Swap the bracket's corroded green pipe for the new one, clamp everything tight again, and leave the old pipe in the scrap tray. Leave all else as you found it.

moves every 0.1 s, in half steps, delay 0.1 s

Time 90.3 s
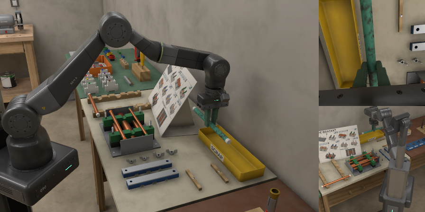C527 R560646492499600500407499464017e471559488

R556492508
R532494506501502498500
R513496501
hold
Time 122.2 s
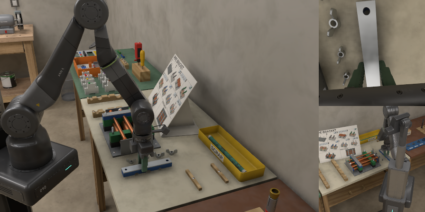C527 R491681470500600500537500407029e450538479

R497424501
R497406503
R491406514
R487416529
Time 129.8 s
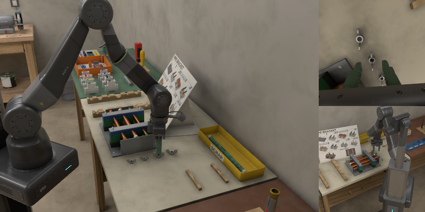C527 R506679492500600500500500400034e455544492

R498526499
R499518497
R499510497
hold
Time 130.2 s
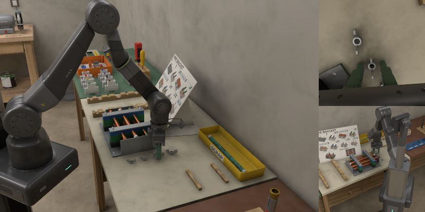C527 R506684492500600500500500400034e458546492

hold
R497498501500500500466
hold
hold
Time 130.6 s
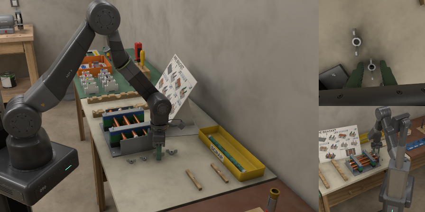C527 R506685492500600500500500400032e458547493

hold
hold
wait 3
R498492499
R498484499
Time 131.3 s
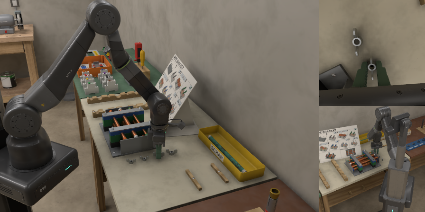C527 R506684492500600500500500400017e458546492

R498470499
R498454499
R496430498500496500500
R497412501500492500500
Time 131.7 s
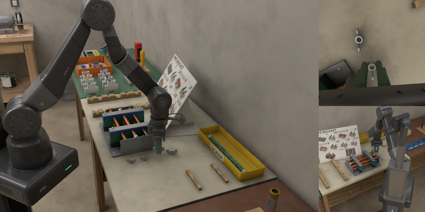C527 R506674492500600500501500400017e451541490

R493408515500488500500
R487416529500486500500
R480436548500484500500
R475454563500484500500
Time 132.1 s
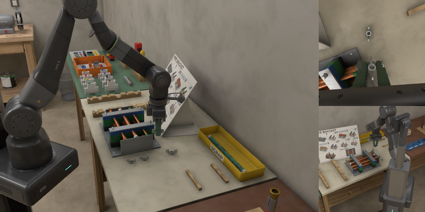C527 R504658497500600500509500400017e441534488

R469474581502484501500
R464488591502484501500
R462498595500484500500
R463500598500484500500
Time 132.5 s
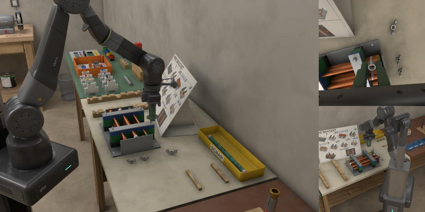C527 R497653519500600500524500403017e432531496

R463500598502484501500
R462498595502484501500
R462498595502488501500
R463502593502490501500
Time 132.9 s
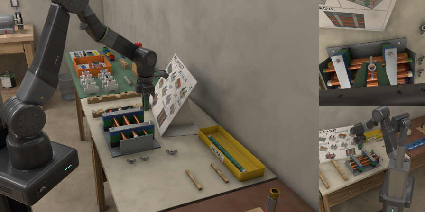C527 R489653541500600500534500406017e429533506

R470506583
R475512568
R483522541
R492526516
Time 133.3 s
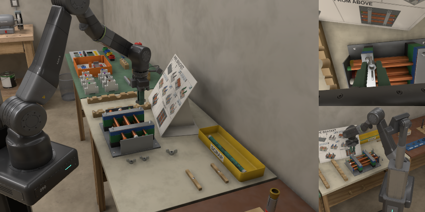C527 R484656556500600500537500407017e428536514

R498522504
R498514499
R499508497
R499506497
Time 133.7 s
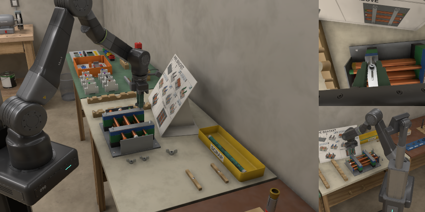C527 R483660557500600500537501407017e429538516

hold
R499502497
hold
R498500499
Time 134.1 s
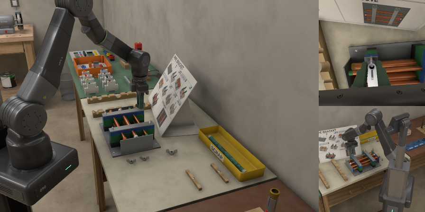C527 R484661556500600500537500407017e429538516

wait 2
R498500499500500500540
R498500499500500500540
R498500499500500500540
R498500499500500500540
R499500497500500500537
R499498497
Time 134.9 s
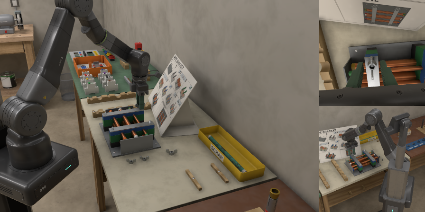C527 R483661557500600500537500407044e429538517

hold
hold
R498498504
R493498515
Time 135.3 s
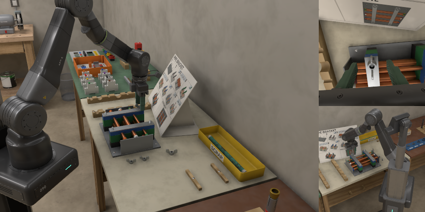C527 R483661557500600500537500407060e429538517

R479500517
R459500507
R453498511
R462498533
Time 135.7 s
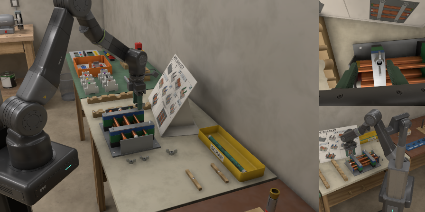C527 R477661560500600500537500407060e425537518

R489500548
R518500546
R540500532
R553498514
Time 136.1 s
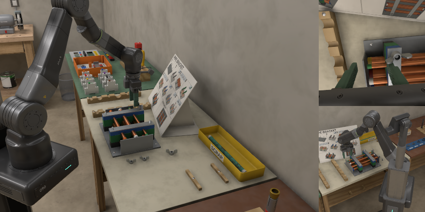C527 R477661569500600500536500407060e427541523

R550498488
R536500461
R511500448
R482500450
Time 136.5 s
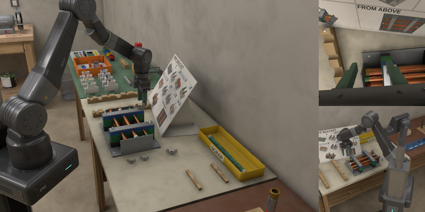C527 R486661567500600500536500407059e431542522

R460498464
R447498482
R448500507
R462500535
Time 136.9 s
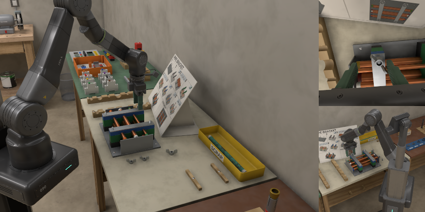C527 R478661559500600500537500407060e425537518

R486500549
R516500547
R540500532
R553498514
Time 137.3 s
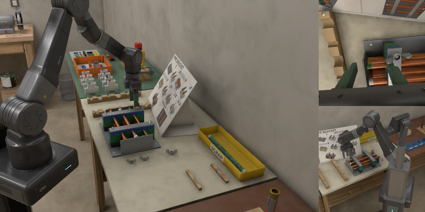C527 R477661569500600500536500407060e427541523

R550498488
R536500461
R510500450
R482500450
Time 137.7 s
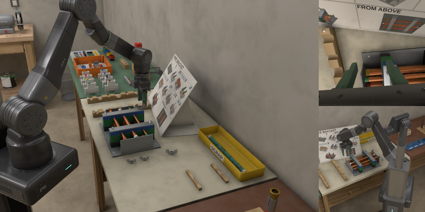C527 R486662567500600500536500407059e431542522

R460498464
R447498482
R448500507
R462500535
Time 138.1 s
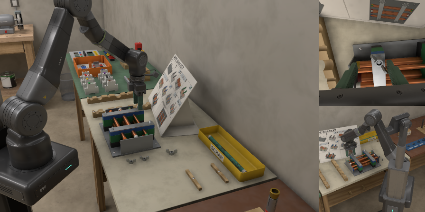C527 R479662559500600500537500407060e427538518

R486500549
R516498547
R540500532
R553500514
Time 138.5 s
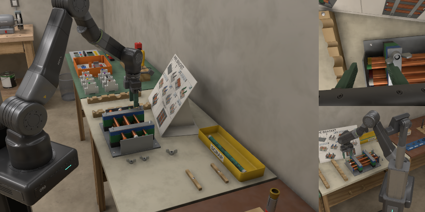C527 R476662568500600500536500407060e425540522

R550498488
R536498461
R510498450
R483500450
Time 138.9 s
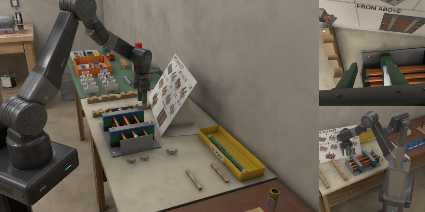C527 R486662565500600500537500407059e431542521

R460500464
R445500481
R448498507
R462498535
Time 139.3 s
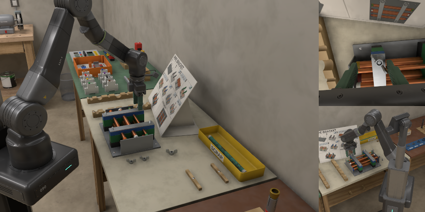C527 R477662559500600500537500407060e425538518

R487500547
R517500545
R540500532
R553500514
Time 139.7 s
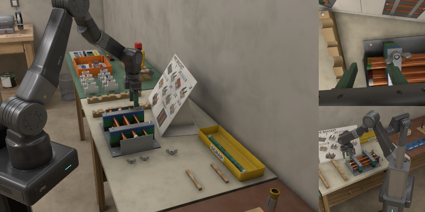C527 R477662569500600500536500407060e427542523

R549498490
R536498461
R511498448
R483500450
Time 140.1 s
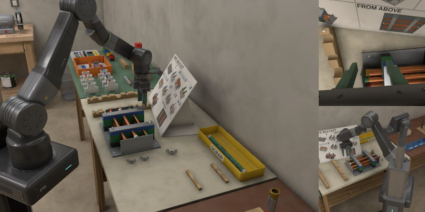C527 R486662567499600500536500407059e431543522

R476500458500492500500
R489500466500476500500
R502500477498466499500
R502498490498464499500
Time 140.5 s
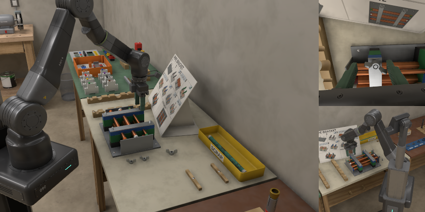C527 R483662557500600500548500412060e430539517

R499498497500472500500
hold
hold
hold
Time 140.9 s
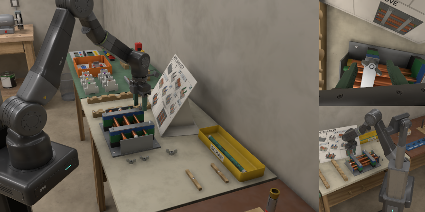C527 R483662556500600500561500421060e430539517

R498500499500500500460
R498500499500500500460
R501498498500500500460
R501498498
R499500497500500500461
hold
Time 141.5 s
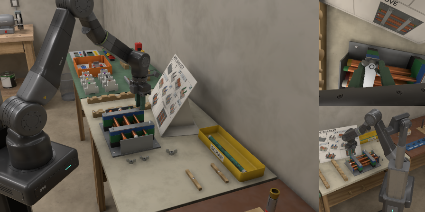C527 R484662556500600500561500421020e430539517

hold
R498498499
hold
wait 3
R498498499500526500500
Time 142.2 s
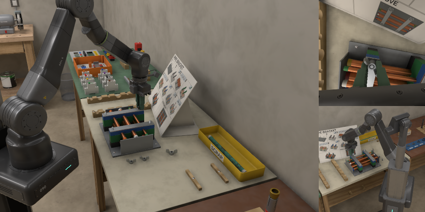C527 R483662556500600500561500421016e430539517

R498498499500554500500
R498498499500562500500
R498498499500562500500
R499498497500562500500
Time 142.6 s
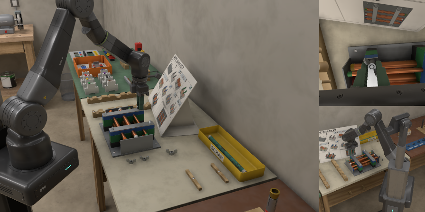C527 R483662556500600500527500404016e430539517

R499498497500562500500
R499498497500564500500
R499498497500564500500
R499498497500562500500
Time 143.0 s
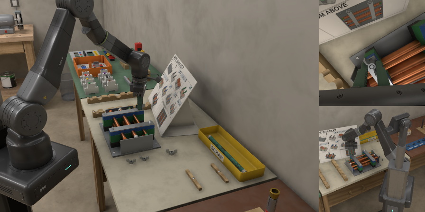C527 R483662556500600500485500401016e430539517

R499498497500562500500
R499498497500564500500
R499498497500564500500
R499498497500564500500
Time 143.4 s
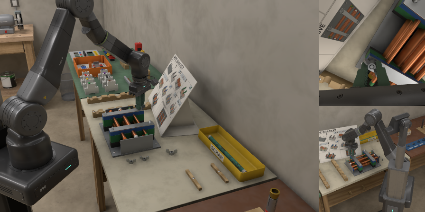C527 R483662556500600500442500419017e430539517

R498498499500564500500
R499498497500486500500
hold
hold
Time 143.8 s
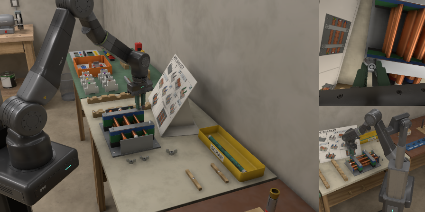C527 R484662556500600500429500430016e430539517

hold
hold
R498500499500500500520
hold
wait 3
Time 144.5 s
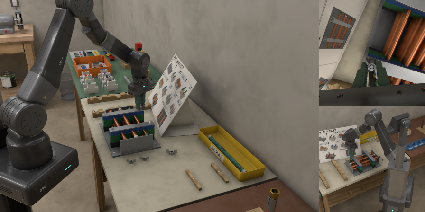C527 R483662556500600500429500430035e430539517

hold
R499496497
R499484497
R500470496
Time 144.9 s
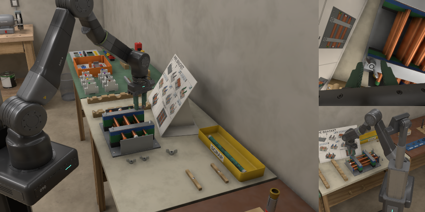C527 R483661556500600500429500430036e429538516

R502464486
R504466469500498500506
R505478441500490500500
R508490416500480500500
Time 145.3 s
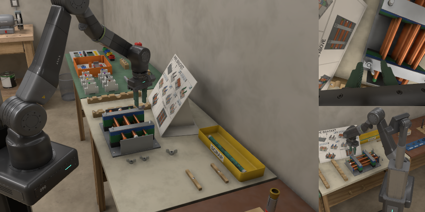C527 R484654549500600500432500427036e427534510

R513498400500472500500
R514500394500464500500
R512498393498460499500
R512498393498460499500
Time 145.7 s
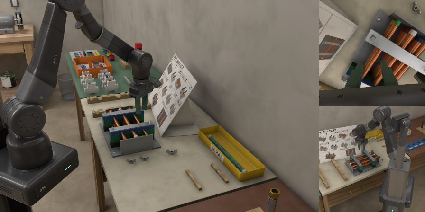C527 R487654527500600501453501412036e427530499

R512500393500460500500
R512502393500460500500
R512504393498460499500
R511512399498462499500
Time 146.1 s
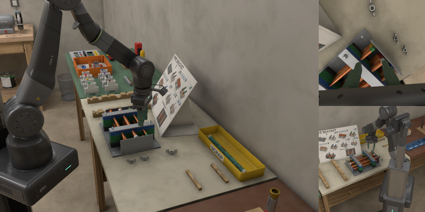C527 R490655503500600501482501402042e429528489

R508530416498470499500
R506548435498478499500
R505564456498488499500
R503568475
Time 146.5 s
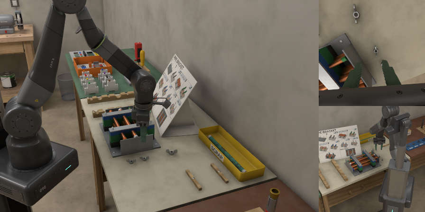C527 R492663489500600501498501400042e434530485

R501554489
R497534497
R496516498
R498504499500500500500
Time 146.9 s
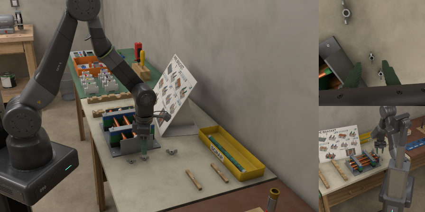C527 R492674487500600500499500400042e444536487

hold
hold
R498506499500500500492
R498516499
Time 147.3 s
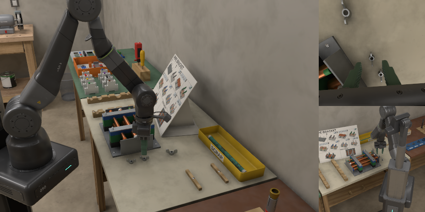C527 R492675487500600500499500400042e445536488

R498528499
R498538499
R498536499
R498526499
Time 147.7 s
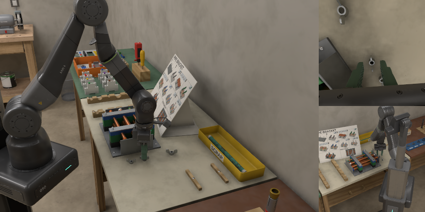C527 R492681487500600500499500400034e449539489

R498516499
R498510499
hold
hold
